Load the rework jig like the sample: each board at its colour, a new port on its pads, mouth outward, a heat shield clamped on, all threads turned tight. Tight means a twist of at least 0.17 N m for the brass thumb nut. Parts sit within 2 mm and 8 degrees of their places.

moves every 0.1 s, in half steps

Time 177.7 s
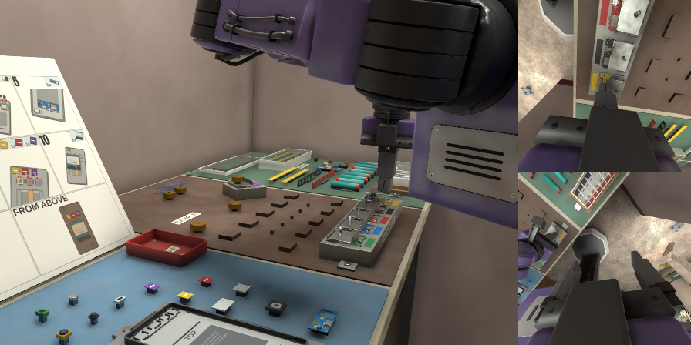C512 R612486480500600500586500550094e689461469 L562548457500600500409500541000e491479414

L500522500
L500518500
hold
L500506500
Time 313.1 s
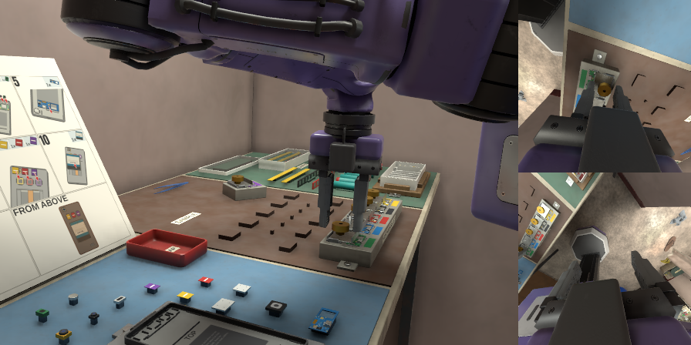C512 R622486462500600500586500550094e700462451 L533550406500600500403500525036e475481347

L500500500500366500500e499482498
L500498500500350500500
L500498500500344500500
L500500500500342500500e503476501
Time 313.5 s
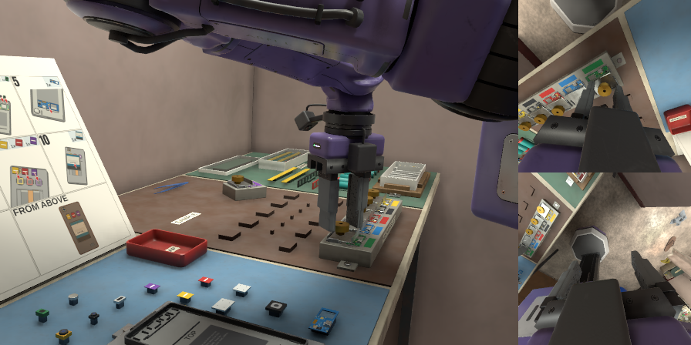C512 R622486462500600500586500550094e700461451 L533550406500600500415500448036e476478348

L500500500500340500500
L500500500500340500500
L500500500499340498500e505474502
L500500500499342498500
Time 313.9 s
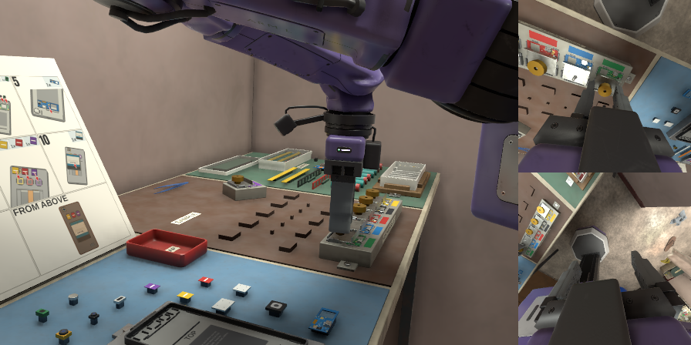C512 R622486462500600500586500550094e700461451 L533550406500600500486500401036e477473348

L499500498499342498500e507476501
L500498500500342500500
L500498500500340500500e508472503
L500500500500340500500
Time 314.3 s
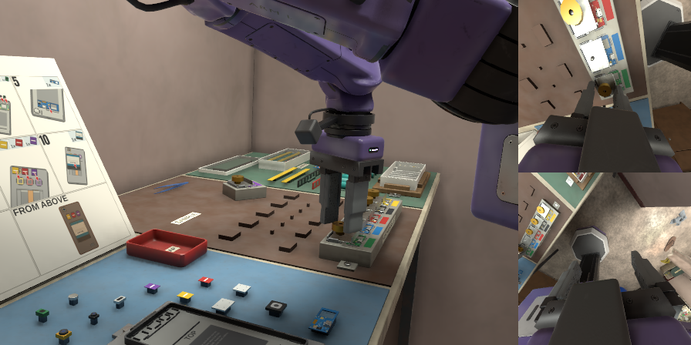C512 R622486462500600500586500550094e700461451 L533550406500600500566500425036e478469348

L500500500499340498500
L500500500499340498500e514466506
L500500500499342498500
L500500500500342500500e514466506
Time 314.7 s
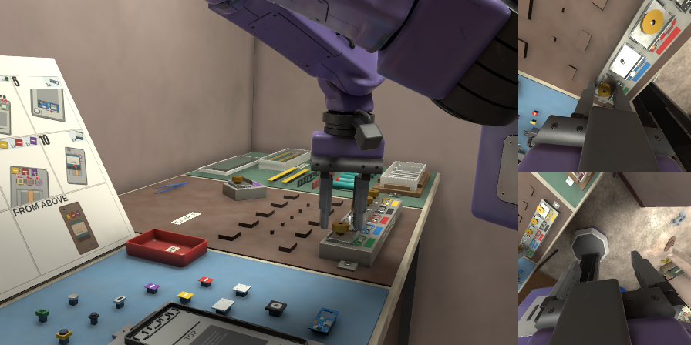C512 R622486462500600500586500550094e700462451 L533550407500600501600500503036e480463349

L500500500500342500500
L500500500500340500500e520458508
L499500498499340498500
L499498498499340498500e529452508
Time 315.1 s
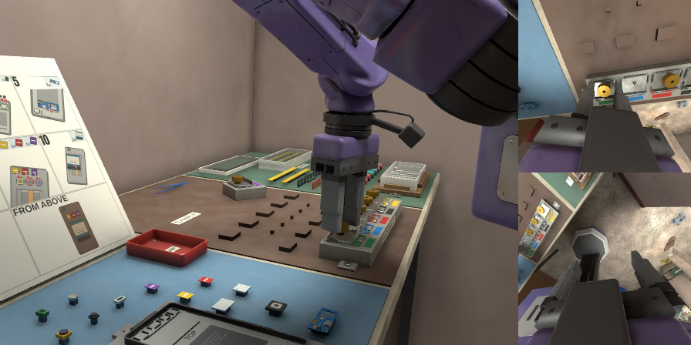C512 R622486462500600500586500550094e700461451 L533550406500600500570500571036e483457351

L500498500499340498500e531450509
L500498500500348500500
L500500500500390500500
L500500500500436500476e513480504
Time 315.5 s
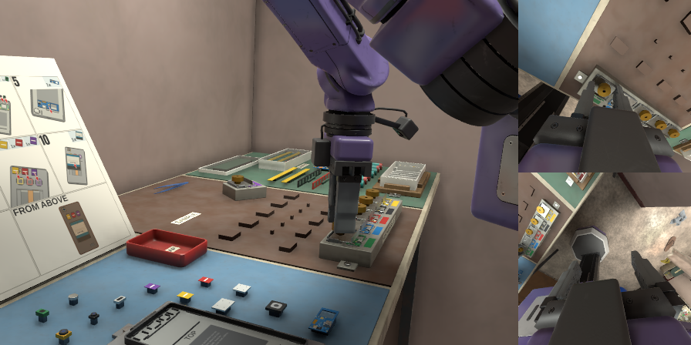C512 R623486462500600500586500550094e700462451 L533550406500600500492500600036e489448352

hold
hold
hold
L498500501500508500500
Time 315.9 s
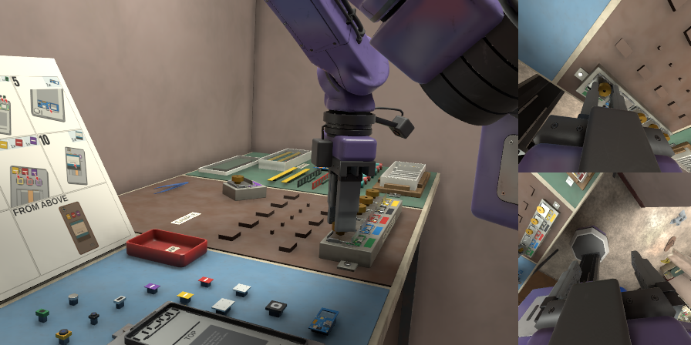C512 R623486462500600500586500550094e700461451 L533550406500600500485500599023e489448352

L500500500500550500500
L500500500500596500500e476534492
L500500500500634500500
L498500501500650500500e465556488
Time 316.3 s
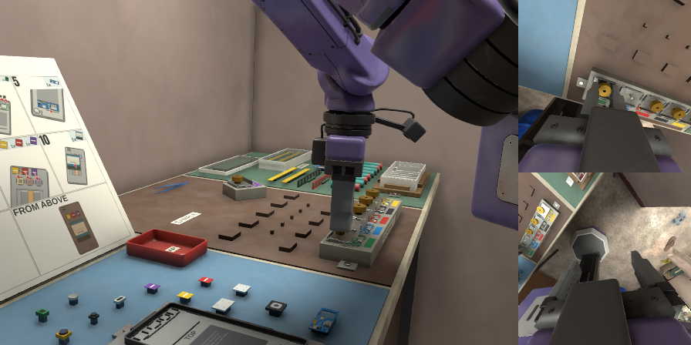C512 R622486462500600500586500550094e700462451 L533550406500600500524500597023e486452351

L498500501500656500500
L498500501500658500500
L498500501503660501500e477548489
L498500501503660501500
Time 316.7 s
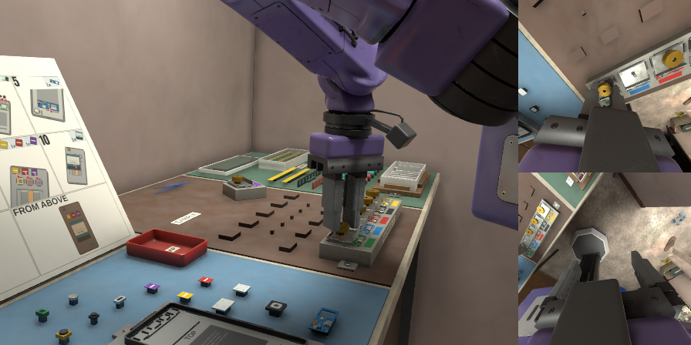C512 R623486462500600500586500550094e700462451 L533550406500600500589500545023e482459350

L500500500502660499500e479548490
L501500502500660500500
L501500502500658500500e484540495
L501500502500658500500
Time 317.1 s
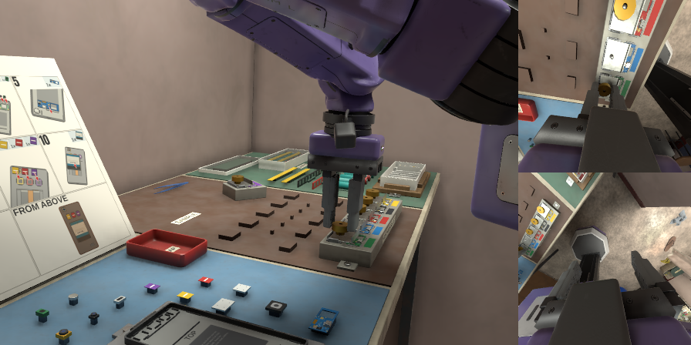C512 R622486462500600500586500550094e700461451 L533550406500600500592500460023e479466349

L501500502500658500500
L501500502503660501500e490534494
L500500500502660499500
L500500500502660499500e492532493
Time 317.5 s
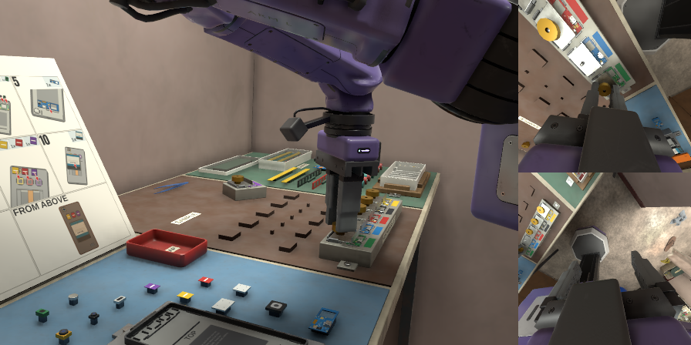C512 R622486462500600500586500550094e700462451 L533550406500600500529500404023e478471348

L500500500502660499500e492532493
L500500500503660501500
L500500500503658501500e496530497
L500500500503658501500
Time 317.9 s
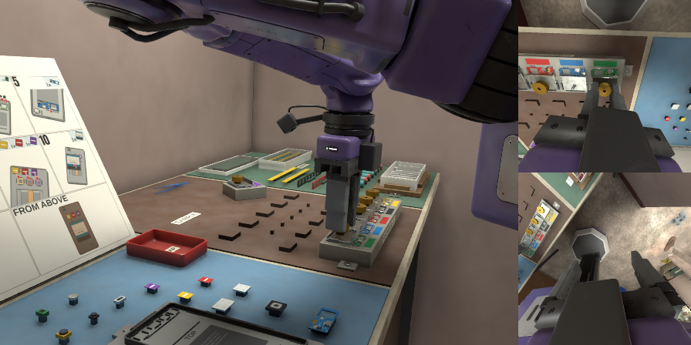C512 R622486462500600500586500550094e700462451 L533550406500600500436500423023e476475348

L500500500502660499500e496530496
L500500500502660499500
L500500500500660500500
L500500500500652500500e496524497
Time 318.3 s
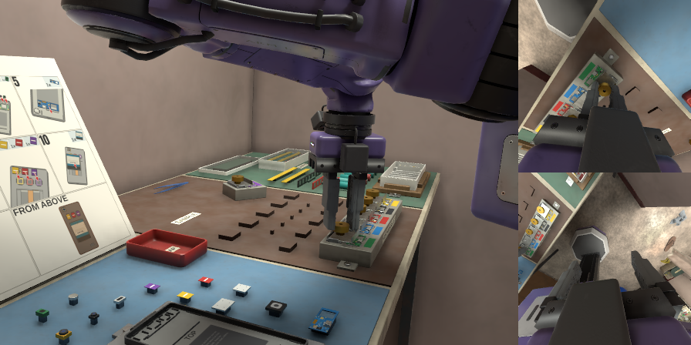C512 R623486462500600500586500550094e700461451 L533550406500600500400500499023e476479347

L500500500500610500500
L500500500500564500500
hold
hold
